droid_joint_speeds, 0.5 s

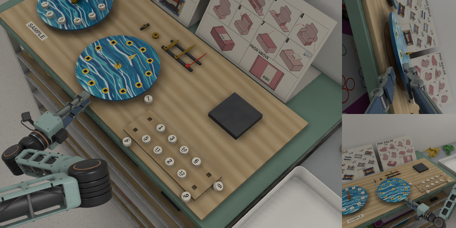R joints 0 99 48 120 -23 -92 -149, 429 427 39, 80 58 -12, 11 5 99, 19. Torso joints 426. Base. Camera 399 -455 1192, 19 53 -83, 94 -34 0

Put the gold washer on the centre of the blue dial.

[0.42, -0.68, 0.05, 0.26, -0.04, 1.22, 0.29, 0.87, -0.001, 0.000, 0.000, 0.000]
